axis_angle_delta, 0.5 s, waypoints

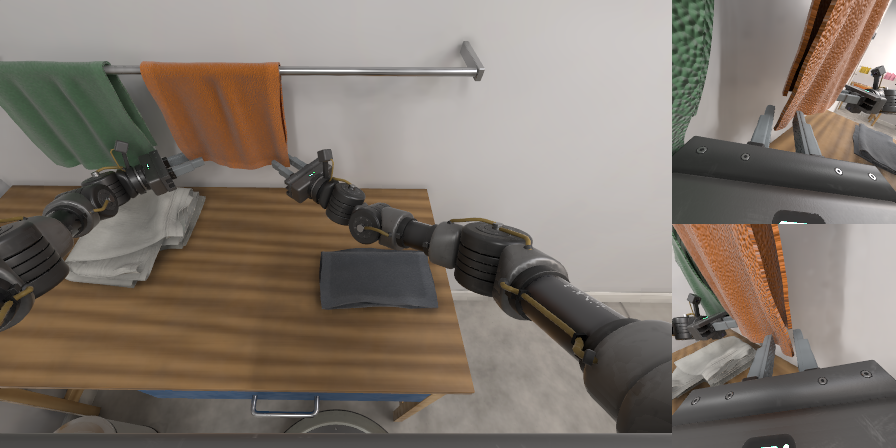R 713 134 1016, 67 74 0, 74 -67 0, 27. L 733 354 1010, 55 -83 0, -83 -55 0, 27. Base. Head 0 52. Camera 125 0 1520, 61 0 -79, 0 -100 0

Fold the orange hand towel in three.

right position: 0.0 -0.1 0.0; gripper: 1.8
left position: -0.1 -0.1 0.0; gripper: 1.7
base: 0.0 0.0 0.0
